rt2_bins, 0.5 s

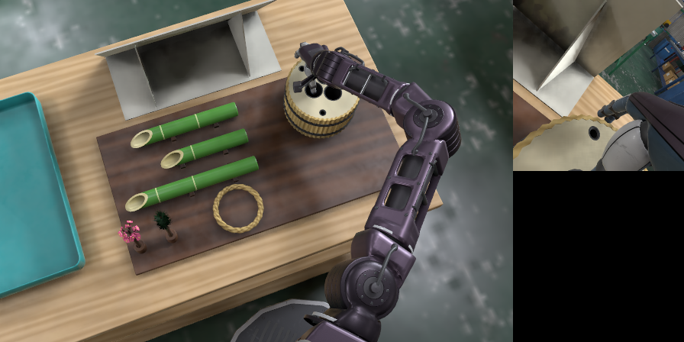R 352 -634 119, 0 0 -100, 70 -72 0, 81, tips 13 -11 103, 20 89 104, 5 90 105, -9 34 56, -18 33 50. Base. Camera 174 10 1354, 13 -28 -95, -89 -45 1

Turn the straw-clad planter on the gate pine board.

0 128 129 122 128 128 128 0 128 132 129 128 123 129 128 124 128 128 128 128 128 128 128 128 128 128
